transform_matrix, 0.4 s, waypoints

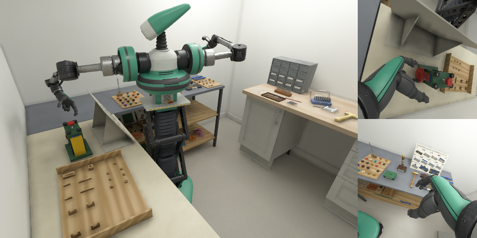R 371 -444 1242, -3 34 -94, 100 8 0, 72, tips 15 3 124, 24 91 126, 6 90 125, -10 41 66, -21 39 60. L 153 579 1056, -92 6 -38, -24 66 71, 96, tips 15 10 123, 24 -104 125, 6 -104 125, -10 -40 66, -21 -39 60. Base. Camera -1166 377 1631, 81 -34 -48, -38 -92 2
right matrix: -0.080 0.996 -0.028 0.371 0.938 0.085 0.337 -0.444 0.338 0.001 -0.941 1.242; gripper: 0.072; thumb: 0.015 0.003 0.124; index: 0.024 0.091 0.126; middle: 0.006 0.090 0.125; ring: -0.010 0.041 0.066; little: -0.021 0.039 0.060
left matrix: -0.294 -0.245 -0.924 0.153 -0.745 0.664 0.061 0.579 0.599 0.706 -0.378 1.056; gripper: 0.096; thumb: 0.015 0.010 0.123; index: 0.024 -0.104 0.125; middle: 0.006 -0.104 0.125; ring: -0.010 -0.040 0.066; little: -0.021 -0.039 0.060
base: 0.000 0.000 0.000

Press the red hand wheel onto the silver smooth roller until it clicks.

right matrix: -0.080 0.996 -0.027 0.370 0.937 0.085 0.338 -0.445 0.339 0.002 -0.941 1.242; gripper: 0.073; middle: 0.007 0.091 0.125; ring: -0.010 0.041 0.065; little: -0.021 0.039 0.059
left matrix: -0.402 -0.390 -0.828 0.145 -0.772 0.631 0.078 0.571 0.492 0.671 -0.555 1.166; index: 0.024 -0.103 0.125; middle: 0.006 -0.104 0.126; ring: -0.010 -0.040 0.065; little: -0.021 -0.039 0.059
base: 0.000 0.000 -0.001
